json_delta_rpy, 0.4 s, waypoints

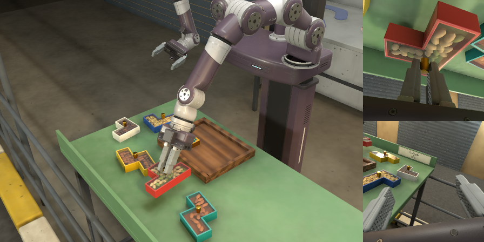R 290 -329 157, 94 32 -7, 32 -85 41, 94. L 668 192 96, 58 14 -80, -23 97 0, 14. Base. Camera 1138 909 818, -50 -67 -55, -79 62 -3

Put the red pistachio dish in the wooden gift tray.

{"right": {"position": {"x": -0.9, "y": 0.2, "z": 0.3}, "rotation": {"roll": -0.1, "pitch": 0.0, "yaw": 0.0}}, "left": {"position": {"x": -165.2, "y": 3.5, "z": 0.9}, "rotation": {"roll": 0.0, "pitch": 0.8, "yaw": -4.4}, "grip": 0.00}, "base": {"forward": -0.1, "left": -0.1, "turn_left": 0.0}}
